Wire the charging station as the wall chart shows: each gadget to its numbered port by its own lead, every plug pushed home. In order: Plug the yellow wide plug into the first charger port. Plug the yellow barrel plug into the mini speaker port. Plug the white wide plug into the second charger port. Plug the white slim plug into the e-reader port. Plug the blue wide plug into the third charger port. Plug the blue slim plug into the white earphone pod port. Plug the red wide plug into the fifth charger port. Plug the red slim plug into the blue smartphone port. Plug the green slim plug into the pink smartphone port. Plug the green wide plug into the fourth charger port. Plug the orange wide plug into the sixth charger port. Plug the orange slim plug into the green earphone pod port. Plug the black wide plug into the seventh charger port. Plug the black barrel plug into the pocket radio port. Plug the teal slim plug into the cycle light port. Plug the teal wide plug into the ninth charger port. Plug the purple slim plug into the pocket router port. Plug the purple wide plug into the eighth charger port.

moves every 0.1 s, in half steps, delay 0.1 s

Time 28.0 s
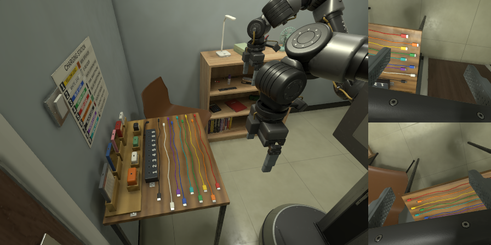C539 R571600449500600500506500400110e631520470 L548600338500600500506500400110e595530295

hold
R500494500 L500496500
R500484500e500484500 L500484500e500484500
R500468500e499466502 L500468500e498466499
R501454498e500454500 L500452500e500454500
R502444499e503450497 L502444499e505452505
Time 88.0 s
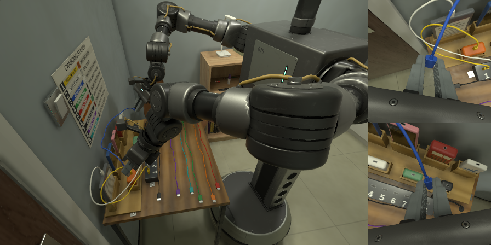C539 R436626428441580488445471578011e478541491 L451615337436577494523526594015e533540297

R495562407465530528500 L493506517522474531500
R499564408465530528500 L497504512516480523500
R500566409465530528500 L498500506509490513500
R501566415468528524500 L501500502503496505500
R501568438478520519500
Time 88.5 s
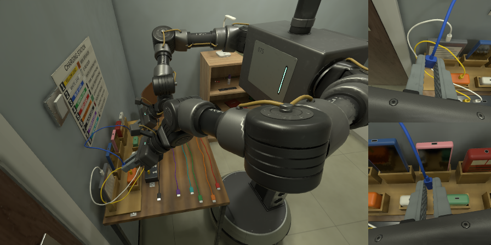C539 R434641405421559485475490596011e475562465 L449615340421561491498511599015e533547295

R501570465487510511500
R504564487e512540472 L499500502
R503550497499500502500
R504530501
hold
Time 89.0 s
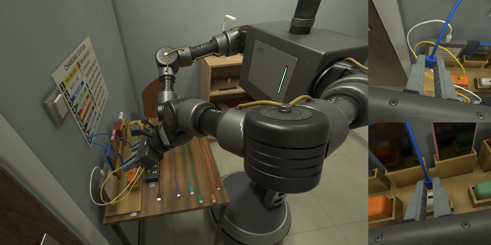C539 R433655396414550487485500599011e479577452 L449615340421560491497511599015e532547296

hold
R500500500
hold
hold
hold
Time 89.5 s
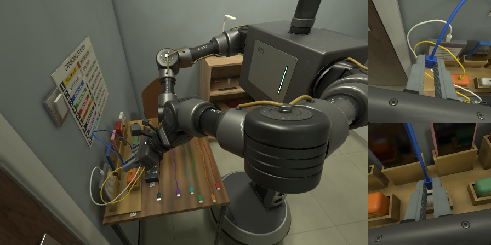C539 R434658396414550487485500599011e479578452 L449616340421560491497511599015e532547296

hold
R503504497
R504508495
R502510494
R502508494
R501510496
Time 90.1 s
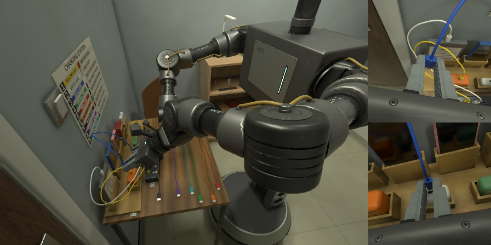C539 R434659395414550487485500599011e479579451 L449615340421560491497511599015e532547296

R501510498
R500510500
R502510501
R502514501
R500516500
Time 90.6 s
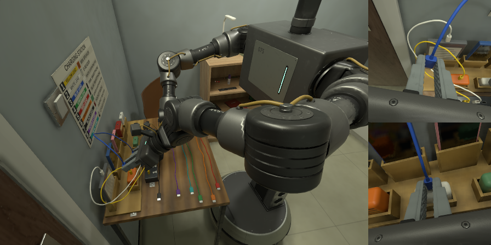C539 R434661394414549487485500599011e480581450 L449615340421560491497511599015e532547296

R498520499
R498522499
R498526499
R496502499500500500500
R498504499501500496500
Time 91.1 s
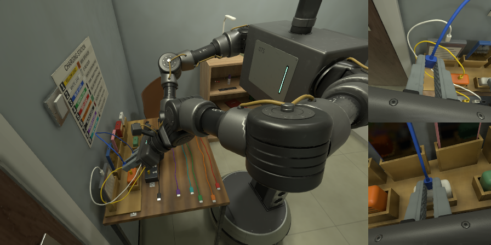C539 R434663394413548487485500599011e480582449 L449615341421560491497511599015e532547296

hold
hold
hold
hold
R498502499500500500500
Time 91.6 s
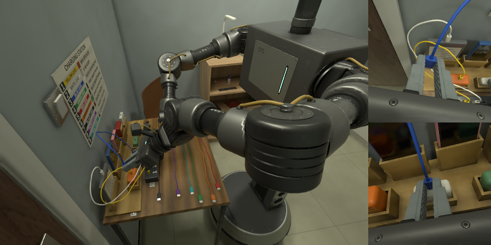C539 R434663394414549487485499599011e480582449 L449615340421560491497511599015e532547296

hold
hold
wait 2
R500502500500500500510
R500502500500500500507
hold
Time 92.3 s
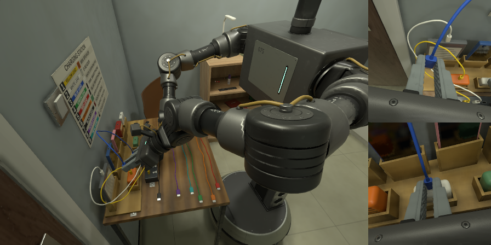C539 R434663394414549487485499599011e480582449 L449615340421560491497511599015e533547296

hold
R510492501501500498500
R526478505499500498500
R542468514505494495500
R549466526521486491500
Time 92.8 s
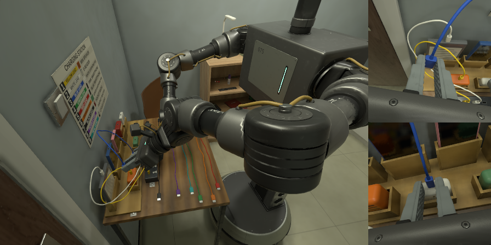C539 R435662394414550487485499599018e480582451 L449616340421560491497511599015e533547296

R548468536537478487500 L507510506
R542476545546472486500e491452510 L517528513504502499500
R536482549550470483500e492428498 L529554523508506500500
R536486556555468482500e493410488 L541576530512508501500
R537486560555468480500e497420497 L548588543512508501500
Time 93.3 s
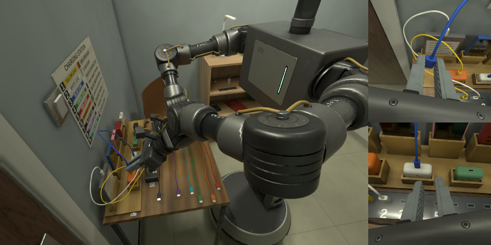C539 R448654404423563488464474590018e477573455 L452621343421561494499509600015e533551295

R538486566554468478500e498426508 L547590557510506501500
R540488573552466477500e501426513 L540586573508506500500
R540486580550466477500e501432517 L529576589
R543488583551466475500 L523568596
R544488587551466473500 L518564600
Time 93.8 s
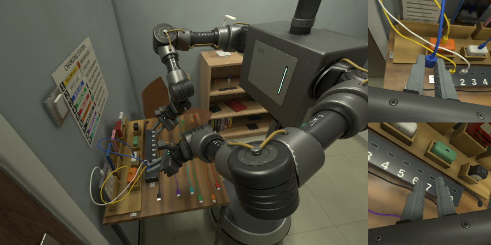C539 R458651420437578499435448555018e477554457 L462643359420561503504500600015e529569298

R548492590549464472500 L509560602501498502500
R549492593547464472500 L495554600501492504500
R552494597548464470500e504466522 L476548593500486508500
R553496600546466467500e507460512 L458542577499480512500e479560613
R555500600545466467500e504472514 L449532550500478515500
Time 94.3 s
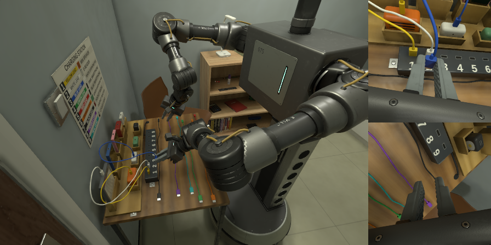C539 R470649444455587518412453508018e477545465 L462658384419558499499500600015e520588322

R558504603543466464500 L449522519500480515500
R564510605539466463500 L459514499499486510500
R564512599535468464500 L477502494498494506500
R559514587529472469500 L493500494499498502500
R546514567521480477500
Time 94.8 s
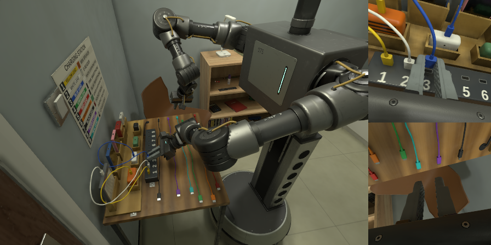C539 R485650470472588538407485468018e477544472 L452664390415550487485500599015e518594338

R530510542513488485500
R514504518506494493500
hold
hold
hold
